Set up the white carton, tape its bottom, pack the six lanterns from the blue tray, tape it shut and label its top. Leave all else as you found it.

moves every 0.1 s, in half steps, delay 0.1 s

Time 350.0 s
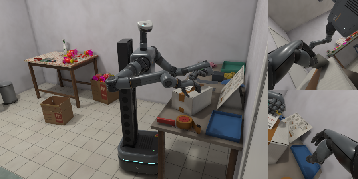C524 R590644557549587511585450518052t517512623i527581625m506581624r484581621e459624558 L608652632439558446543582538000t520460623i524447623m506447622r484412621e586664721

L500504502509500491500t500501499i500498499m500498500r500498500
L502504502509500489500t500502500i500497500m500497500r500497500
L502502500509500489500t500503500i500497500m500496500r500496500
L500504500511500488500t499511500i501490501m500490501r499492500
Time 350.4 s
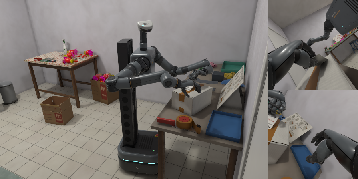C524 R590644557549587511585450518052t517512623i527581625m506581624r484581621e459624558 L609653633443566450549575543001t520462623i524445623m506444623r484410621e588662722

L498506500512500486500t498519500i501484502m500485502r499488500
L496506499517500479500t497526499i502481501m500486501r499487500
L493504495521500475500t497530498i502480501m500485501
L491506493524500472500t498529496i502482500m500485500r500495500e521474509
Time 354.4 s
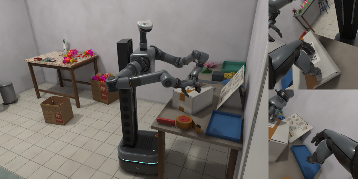C524 R590644557549587511585450518052t517512623i527581625m506581624r484581621e459624558 L615661641508599506576490564065t517495624i527413625m506412625r484412621e601642727

L521484517e510472517
L532488530e512464527
L532500528i500500501
L521512517i500501501
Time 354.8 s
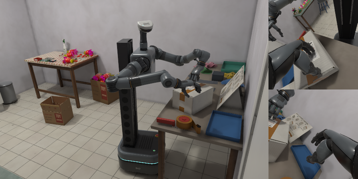C524 R590644557549587511585450518052t517512623i527581625m506581624r484581621e459623558 L620659645509599507576489564066t517495624i527412624m506412625r484412621e603638731

L509518509i500501500
L502516502
hold
L500508500
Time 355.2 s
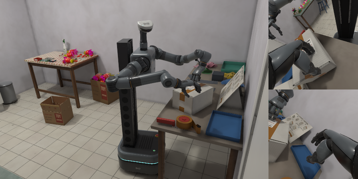C524 R590644557549587511585450518052t517512623i527581625m506581624r484581621e459623558 L622661647508599506576490564065t517495624i527413625m506413624r484412621e602638732

Li500499500m500499500
hold
hold
L502502500
L504492501502502500500
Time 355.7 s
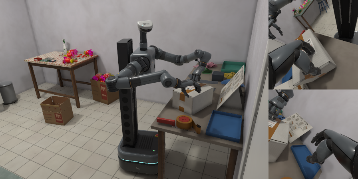C524 R590644557549587511585450518052t517512623i527581625m506581624r484581621e459623558 L622661647508600506576490564065t517495624i527412624m506412624r484412621e602639732

L511478509498502502500i500499501m500499501
L521464517495500505500
L535454532491500509500e509464521
L548448542488500516500i500501500m500501500e511452525
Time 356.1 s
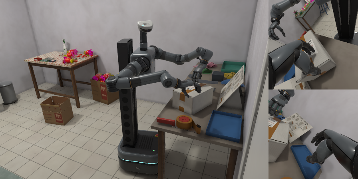C524 R590644557549587511585450518052t517512623i527581625m506581624r484581621e459624558 L626654651504600503577495564067t517495624i527411625m506411625r484412621e603634734

L559446548486498518500e508460517
L564448552484498518500e510456513
L559454550486500518500e510450511
L553458545488500516500e509450505
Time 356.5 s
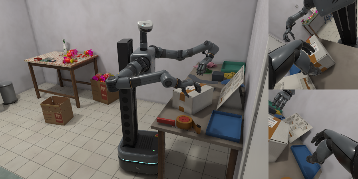C524 R590644557549587510585450518052t517512623i527581625m506581624r484581621e459624558 L639643661490599492576513564066t517495624i527412625m506412625r484412621e605624737

L537468531491500511500e504468499
L525478521493500507500e503482495
L511490509
hold
